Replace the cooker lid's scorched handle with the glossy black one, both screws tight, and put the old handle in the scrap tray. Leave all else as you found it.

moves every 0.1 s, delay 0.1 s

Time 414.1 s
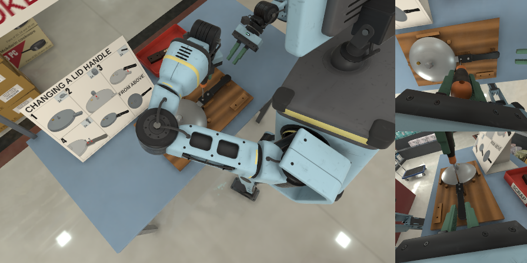C570 R536708400442553439428500569020e639680462 L507692370500600500586500550033e478638299

L500500500500443501500
L500501499499444501500
L500502499500458500500
L500505500500481500500
L500505500
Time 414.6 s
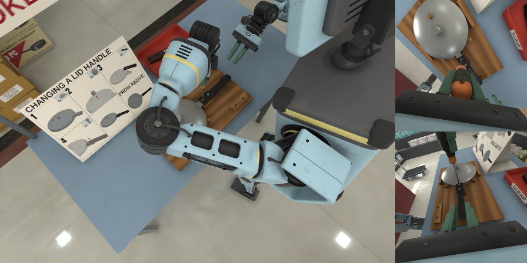C570 R536708400442553439428501569020e639680462 L507692370501600500505500600033e478635299

L500505500500500500500
hold
hold
L500504500500525499500e499502499
L500504501500550499500e499504501
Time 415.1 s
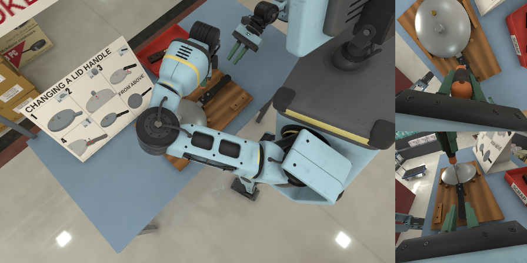C570 R536708400442553439428501569020e639680462 L507693370501600500505500600033e478635299

L501503501500559499500e499506502
L501503501500559500500
L501503501500559499500
L501503501500559499500
L501503500500560499500
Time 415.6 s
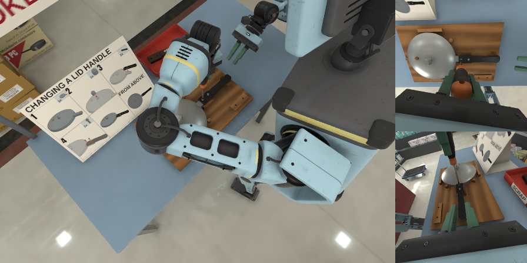C570 R536708400442553439428500569020e639680462 L507693370500600499591501541033e478638300

L501503500500560499500e499505499
L501503500500559499500
L501503500500559499500
L501503500500560499500
L501503500500560499500e499505498
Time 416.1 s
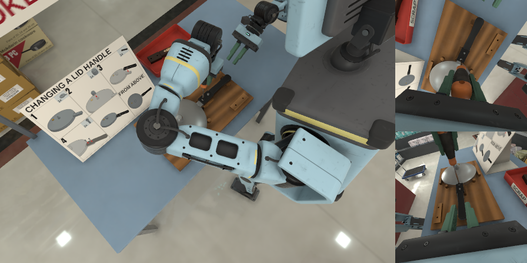C570 R536708400442553439428500569020e639680462 L508693370499600499577500436033e477640300

L501503499500559498500
L501503499500559498500
L501503499500558499500
L501503499500557499500e499504498
L500503499500557498500
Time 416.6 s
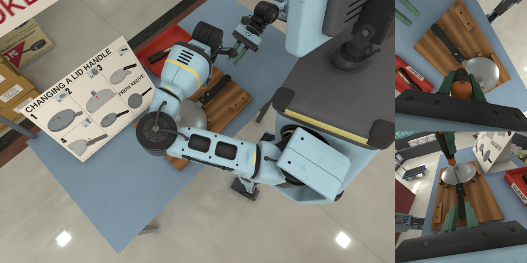C570 R536708400442553439428500569020e639680462 L508693370498600500477500403033e477643300

L500503500499557498500
L500503500499557498500
L500503499500557499500
L500503499500556499500e499504497
L500503500500556498500
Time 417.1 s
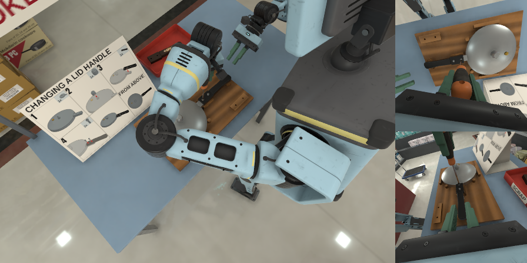C570 R536708400442553439428500569020e639680462 L507693369499600501404499473033e477645299

L500501500499539499500
L501497500500509499500
L501496500500481499500
L501497500500458500500e501494500
R500500500 L501499500500446500500
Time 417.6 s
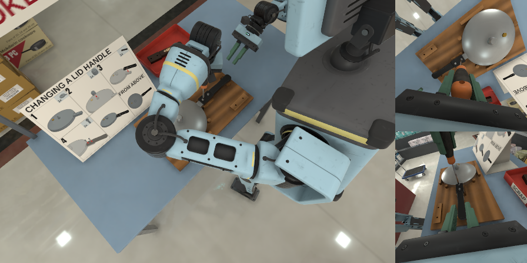C570 R536708400442553439428500569020e639680462 L507692369500600500400500493033e477645299

L501500501500444500500
L501501501500443500500
L501499501500443501500e500493501
L500499501500443501500
L500500501500443500500
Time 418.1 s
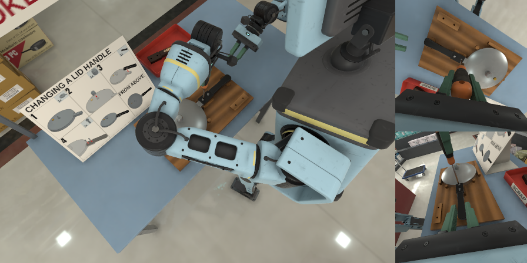C570 R536708400442553439428501569020e639680462 L508692370499600500459500409033e477643300

L500500501501443500500
L499500501500443501500e501493500
L499499500500443501500
L500500501500443500500
L500501500500443500500
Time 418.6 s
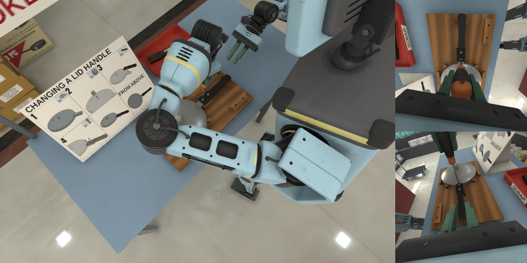C570 R536708400442553439428500569020e639680462 L508692370500600500562500422033e477640300

L499500500500443501500e501493500
L499500500500444501500
L499499500500443501500
L499500500500443500500
L499500500500443500500e501492498
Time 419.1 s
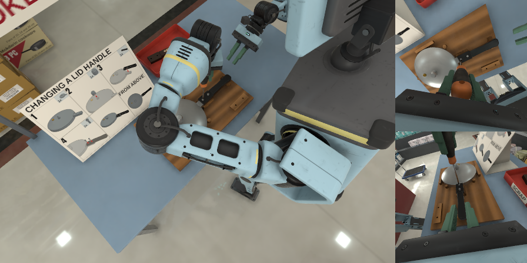C570 R536708400442553439428500569020e639680462 L507692370500600499598500519033e478637300

L499500499500443501500
L499499499500443501500
L500500499500443501500
L500499499500443501500
L500502499500458500500e501494499
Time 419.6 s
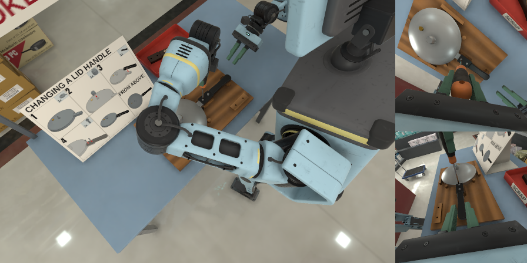C570 R536708400442553439428500569020e639680462 L507692370500600500528500596033e478634299

L500506499500482500500
L500506500500496500500
hold
hold
L500503500500504499500
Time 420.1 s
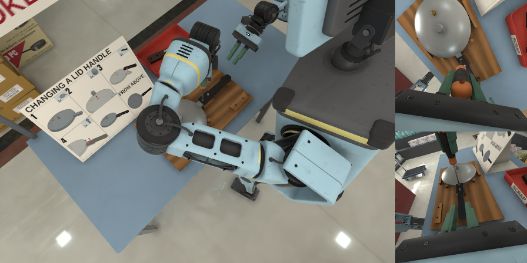C570 R536708400442553439428500569020e639680462 L507693370500600500501500600033e478633299

L500503500500525499500
L501503501500548499500
L501503501500557499500
L501503501500559499500e499506501
L501503501500560499500
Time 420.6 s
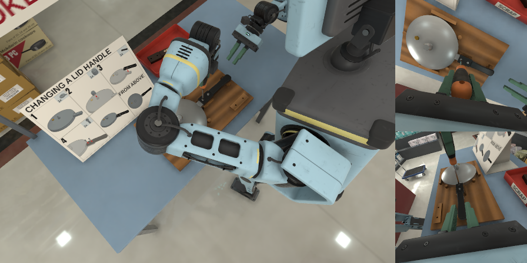C570 R536708400442553439428500569020e639680462 L507693370500600499565500576033e478635299

L501503501500559499500
L501503500500559499500
L501503500500560499500
L501503500500560499500e499505500
L502503500500560499500
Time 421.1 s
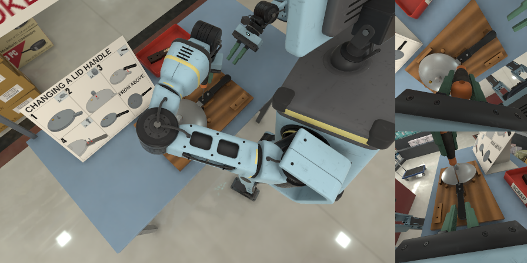C570 R536708400442553439428500569020e639680462 L507693370499600499597500475033e478638300

L502503500500560499500
L501503500500560498500
L501503500500560498500e499506498
L501503499500558498500
L501503500500545499500
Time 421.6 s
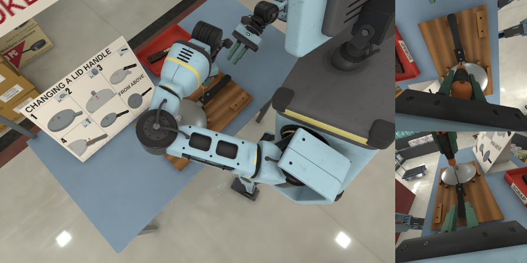C570 R536708400442553439428500569020e639680462 L508693370499600500522500402033e477640300

L501503500500530499500
L501503500500523499500
L501503499500522498500
L501503499500522498500
L500500500500500500500
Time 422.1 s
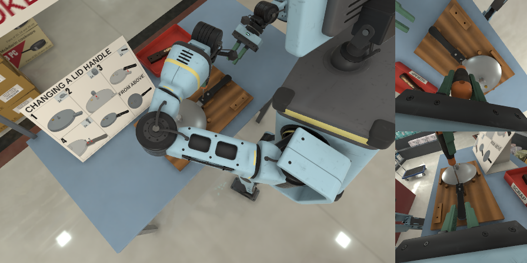C570 R536708400442553439428500569020e639680462 L508693370499600500474500403033e477642300

hold
hold
hold
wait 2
L499500500
L499499500500500499500
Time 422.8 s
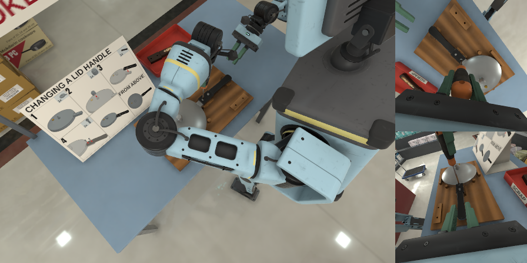C570 R536708400442553439428500569020e639680462 L508693370499600500477500403033e477642300

L499497500
L499494500
L500493500
L500495500500496500500
L500497501500476500500
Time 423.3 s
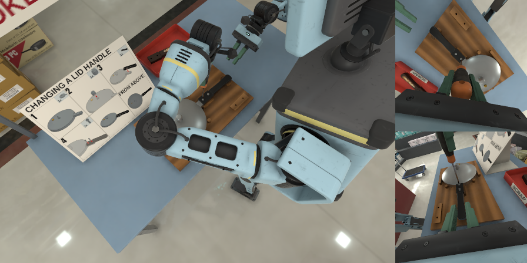C570 R536708400442553439428500569020e639680462 L507691370500600500478500402033e477642299

L500498501500454500500
L501498502500444501500e501492501
L501498502500443501500
L502498503500444500500
L503499505500444500500e502492504
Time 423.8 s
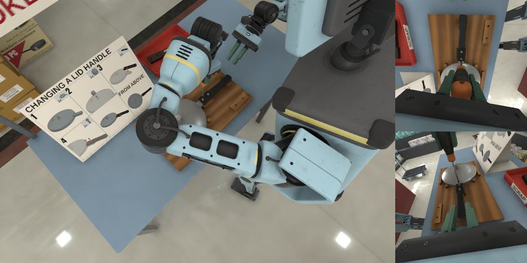C570 R536708400442553439428500569020e639680462 L508690371500600500563500422033e478639300

L505499506500445501500e503490507
L506499506500445501500e503492507
L506499506501445500500e503493506
L506499506500445500500
L505500505500445500500
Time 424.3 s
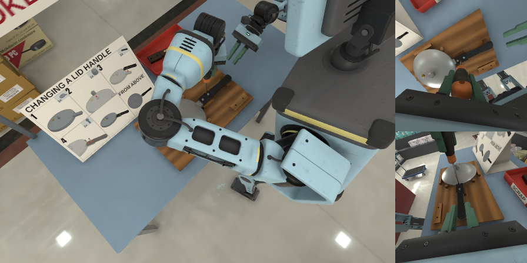C570 R536708400442553439428500569020e639680462 L510689374500600500598500518033e479634303

L504500505500444501500
L503501503500442501500
L502501501500442501500e503490501
L502500500500442500500
L501500499500443500500
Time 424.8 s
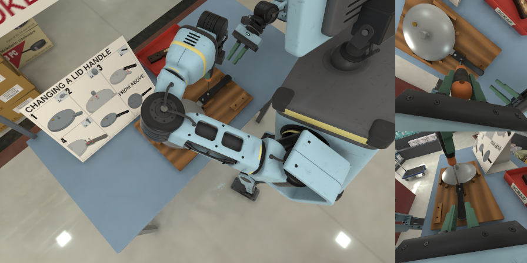C570 R536708400442553439428500569020e639680462 L512689375500600500530500595033e481630306

L500501500500460500500
L500500500500484500500
L500500500500497500500
hold
hold
L500502500
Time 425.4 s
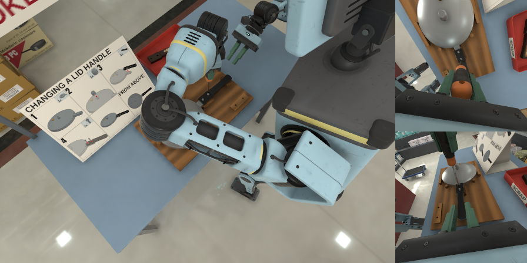C570 R536708400442553439428500569020e639680462 L513690375501600500483500599033e481628305

L500505500500499501500
L500507500
L500507500500501500500
L500505500500508500500
L499503500500515500500
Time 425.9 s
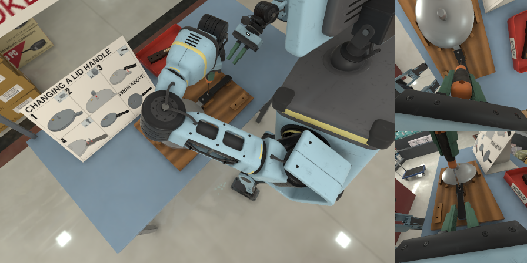C570 R536708400442553439428500569020e639680462 L513692375500600500485500599033e481629306

L499503500500518500500
L499503500500517500500
L500502500500511500500
L500502500
hold
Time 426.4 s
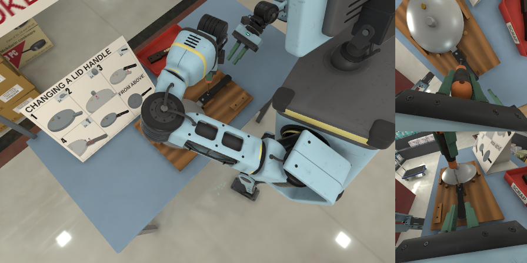C570 R536708400442553439428500569020e639680462 L513692376500600500510500599033e481631306

hold
L500503501500525500500e500501501
L500503501500549500500
L500503501500557500500
L500503501500558499500
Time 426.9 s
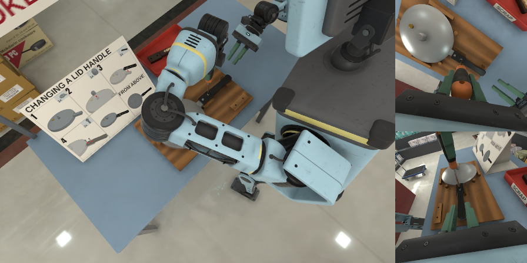C570 R536708400442553439428500569020e639680462 L513692376500600500555500584033e481631306

L500503501500558499500
L500503501500558499500e499507501
L501503501501558499500
L501503500501557499500
L501503500501558499500
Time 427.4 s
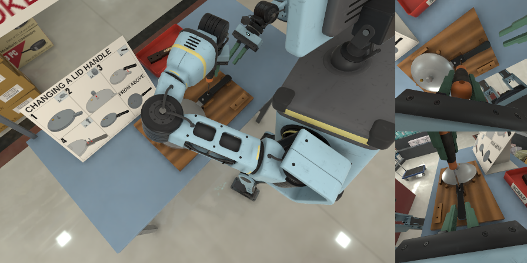C570 R536708400442553439428500569020e639680462 L513692376500600499599500489033e480636307

L501503500500558499500e499506500
L501503500500558499500
L501503500500558499500
L501503500500558498500
L501503499500559498500e499506499
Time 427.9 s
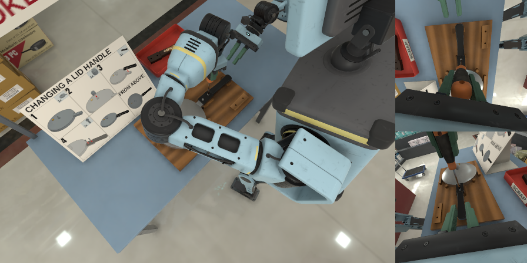C570 R536708400442553439428500569020e639680462 L513692376499600499536500407033e480639307

L501503499500558498500
L501503499500558498500
L501503499500558498500
L500503499500559498500
L500503499500558498500e499505499
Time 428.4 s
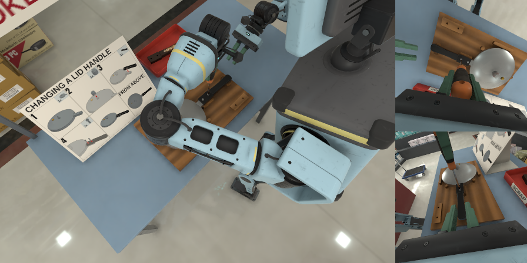C570 R536708400442553439428500569020e639680462 L513692375499600500433500426033e479642307

L500504499499558499500
L500504500499558499500
L500503500499553499500
L500500499
L500497499500498499500
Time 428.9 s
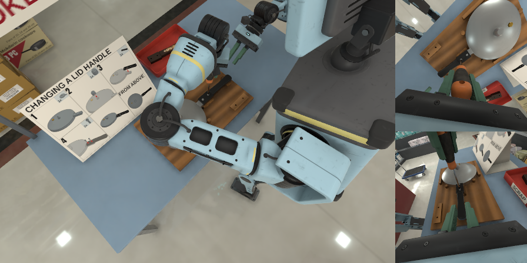C570 R536708400442553439428500569020e639680462 L513692375500600500402500517033e479644307

L501496499500471499500e501493499
L502497500500452500500
L501499501500445501500
L501501501500443500500
L500500501500443500500
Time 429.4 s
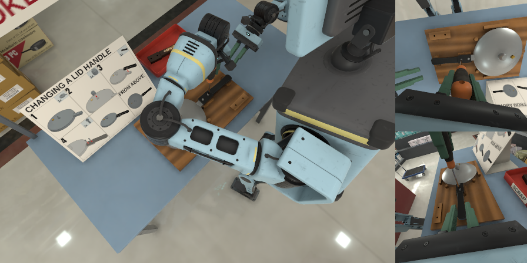C570 R536708400442553439428500569020e639680462 L513691375500600500415500447033e479642307

L500500500500444500500e501492500
L501500501500444500500
L501499501500443501500
L500500501500442501500
L499500501500443500500
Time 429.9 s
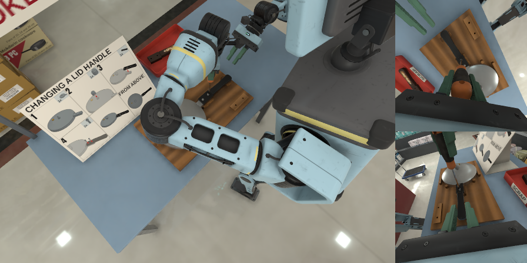C570 R536708400442553439428500569020e639680462 L514691376500600500507500400033e480639307

L499500501500443500500e501492499
L499500501500443501500
L499499500500443501500
L499500500500443501500
L499500500501443501500
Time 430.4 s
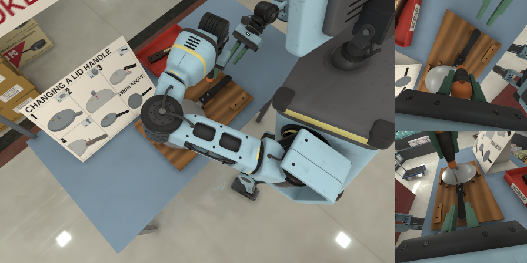C570 R536708400442553439428500569020e639680462 L513691376500600500592500461033e480636307

L499500500501443500500e501491498
L498500500500443500500
L499499500500443500500
L500499499500443501500
L499500499500444501500
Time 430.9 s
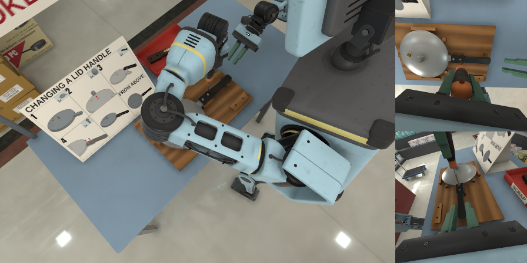C570 R536708400442553439428500569020e639680462 L513691376500600500576500564033e481632306

L500500499500443500500e502491499
L500501499500447500500
L500503499500467500500
L500506499
L500505500
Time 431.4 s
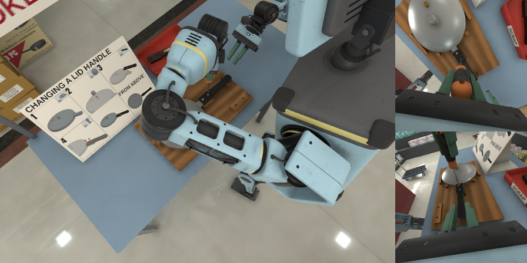C570 R536708400442553439428500569020e639680462 L513692376500600500504500600033e481628306

hold
hold
L499504501500525500500
L500504501500550500500e499507502
L500503501500558500500e498507500
L500503501500559500500
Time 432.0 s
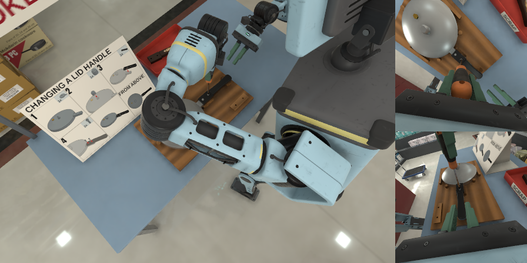C570 R536708400442553439428500569020e639680462 L513692376500600500539500592033e481630306

L500503501500559499500
L500503501500559499500
L501503501500560499500e498508500
L501503501501560499500
L501503500501559499500
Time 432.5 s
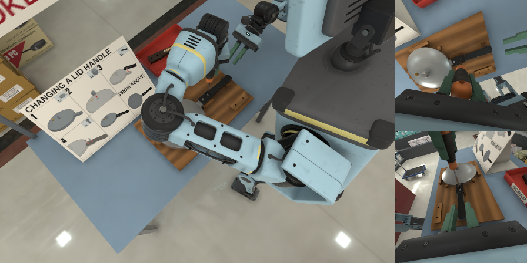C570 R536708400442553439428500569020e639680462 L513692376500600499600500505033e480634307

L501503500501559499500
L501503500500560499500e499507499
L501503500500560499500
L501503500500559498500
L501503500500560498500
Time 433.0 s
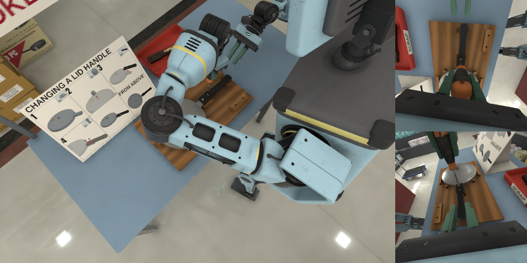C570 R536708400442553439428500569020e639680462 L513692376499600499549500413033e480638307

L501503499500560498500e498506499
L501503499500559498500
L501503499500558498500
L501503499500558498500
L500503499500557498500e500504499
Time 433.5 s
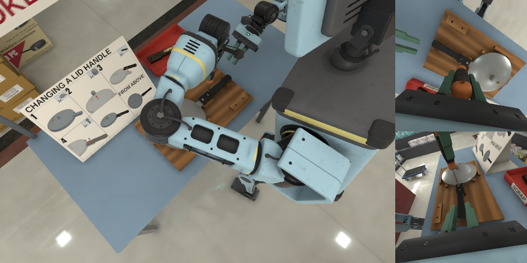C570 R536708400442553439428500569020e639680462 L513693375499600500444499417033e479641307

L500503499500556499500
L500503500499557499500
L500503500499556499500
L500501500499536499500
L500497499500506499500
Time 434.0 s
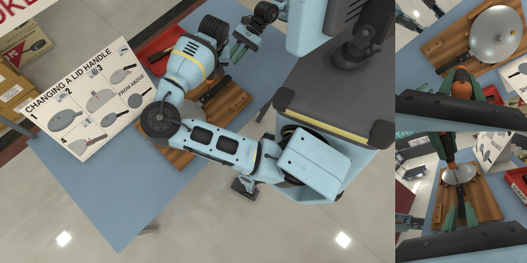C570 R536708400442553439428501569020e639680462 L513693375500600500400500510033e479643307

L501496500500478500500
L502497500500457500500
L501499500500446500500e501493500
L500500500500443500500
L500500501500443500500
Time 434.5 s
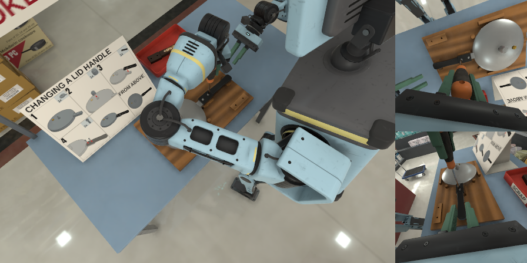C570 R536708400442553439428500569020e639680462 L513692375500600500407500463033e479641307

L501500501500443500500
L501499501500443501500e501492501
L500500501500443501500
L500500501500443500500
L500500501500443500500
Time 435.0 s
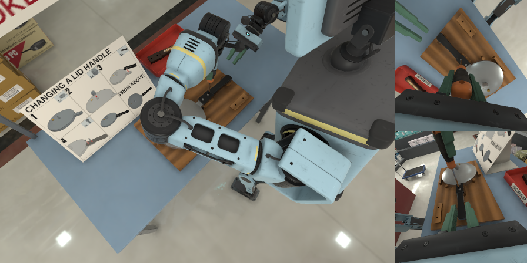C570 R536708400442553439428501569020e639680462 L514692376500600500490500401033e480638307

L499500501500443501500e502491500
L499500501500443501500
L499499501501443501500
L499501500500443500500
L499500500500443500500e501491499
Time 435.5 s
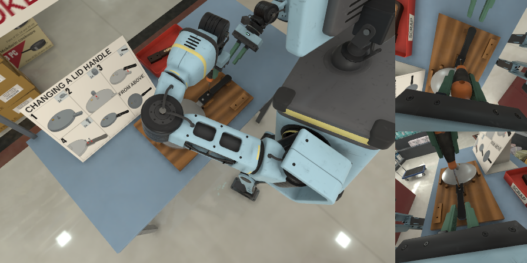C570 R536708400442553439428500569020e639680462 L513692376500600500584500446033e480635307

L499500500500443501500
L499499500500443501500
L499499500500443501500
L499500499500443500500
L499500499500443500500e502489497
